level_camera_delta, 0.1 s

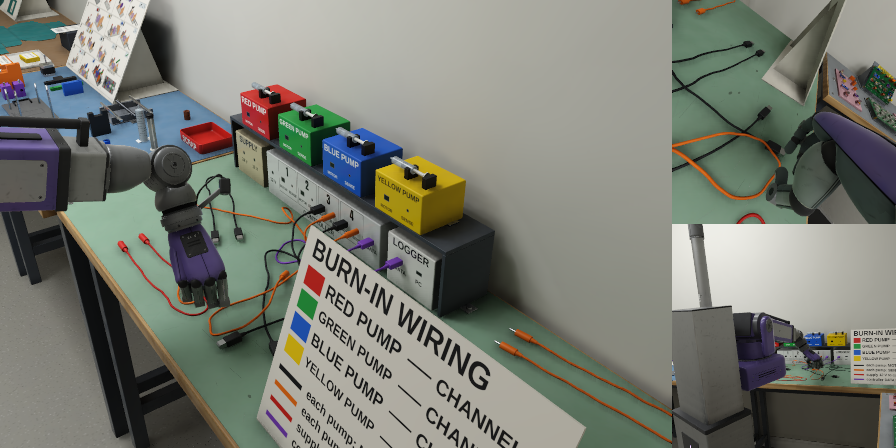R -204 670 883, 2 99 12, 46 10 -88, 7, tips 17 30 104, 18 66 105, 6 37 87, -8 32 78, -18 33 70. Base. Camera 1530, 0 51 86, 100 1 0

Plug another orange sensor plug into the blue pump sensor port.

R522502527507484488499t500500500i500500500m500500500r500500500l500500501
